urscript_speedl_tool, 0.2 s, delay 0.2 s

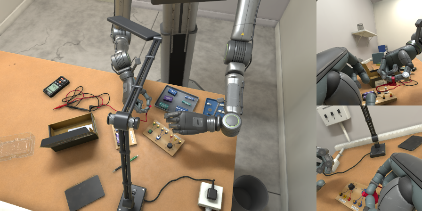R -51 836 522, 72 63 -29, -40 3 -92, 0, tips 19 43 127, 22 62 132, 8 54 74, -12 51 66, -26 50 60. L 40 810 461, -64 66 39, 77 59 24, 11, tips 20 -36 128, 21 -76 129, 7 -52 88, -12 -48 78, -25 -46 71. Camera 960, -1 84 54, 100 1 0

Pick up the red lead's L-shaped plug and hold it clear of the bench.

speedl(in_tool([0.027, 0.002, 0.046, -0.01, -0.04, 0.13]), a=5) # right
rq_move(255) # right
set_thumb([0.000, 0.000, 0.000]) # right
set_index([0.001, -0.002, -0.006]) # right
set_middle([0.000, 0.000, 0.000]) # right
set_ring([0.000, 0.000, 0.000]) # right
set_little([0.000, 0.000, 0.000]) # right
speedl(in_tool([-0.002, -0.003, 0.005, 0.00, 0.02, 0.01]), a=5) # left
rq_move(230) # left
set_thumb([0.000, 0.000, 0.000]) # left
set_index([0.000, 0.000, 0.000]) # left
set_middle([0.000, 0.000, 0.000]) # left
set_ring([0.000, 0.000, 0.000]) # left
set_little([0.000, 0.000, 0.000]) # left
